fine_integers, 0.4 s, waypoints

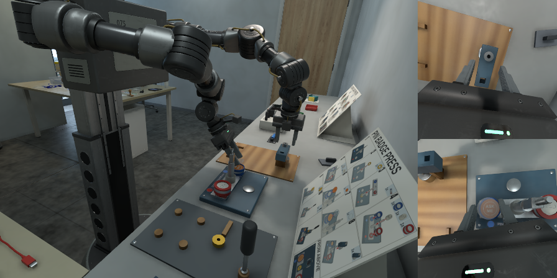R 507 66 79, 58 10 -81, 17 -99 0, 48. L 641 265 108, 0 27 -96, 100 0 0, 54. Base. Camera 724 -625 451, -40 83 -38, 89 45 3
50656,6593,7944,-29310,-2534,-9463,4825,64097,26499,10826,-20768,-20767,-2790,5354,0,0,0

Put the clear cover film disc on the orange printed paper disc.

50902,6484,7231,-29045,-2460,-10127,4697,64047,26551,10859,-20769,-20773,-2790,5354,4,-1,4
